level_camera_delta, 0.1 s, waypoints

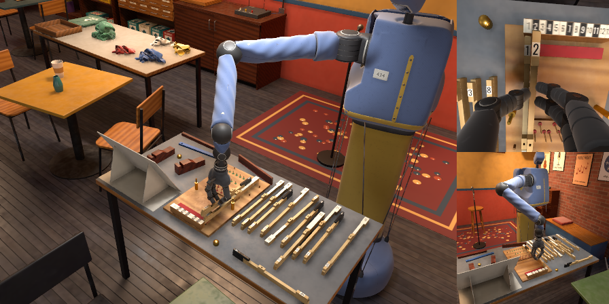R -22 1207 1430, -5 100 -2, -77 -3 64, 6, tips 0 -15 176, 15 13 178, -15 13 178. Base. Camera 1293, 1 55 84, 100 -2 0

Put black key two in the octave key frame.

R500509501500500500494t500522489i500483492m500478489 B500500500
